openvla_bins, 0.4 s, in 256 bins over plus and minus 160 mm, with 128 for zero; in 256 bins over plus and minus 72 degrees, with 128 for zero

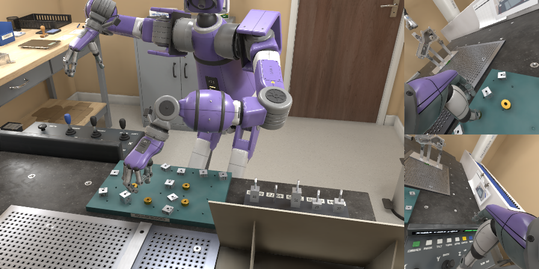R -403 -228 1294, 1 88 48, -73 34 -59, 96, tips 15 -12 123, 21 106 124, 4 106 125, -13 107 122. L -170 135 1024, 2 87 49, 66 -37 65, 32, tips 15 -23 125, 24 -70 125, 6 -70 125, -10 -40 66. Camera 695, -1 -87 -48

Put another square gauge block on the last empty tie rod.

128 128 128 128 128 128 255 128 128 128 128 128 128 128 128 128 128 128 128 96 136 136 129 131 130 86 128 128 128 128 128 128 128 128 128 128 128 128
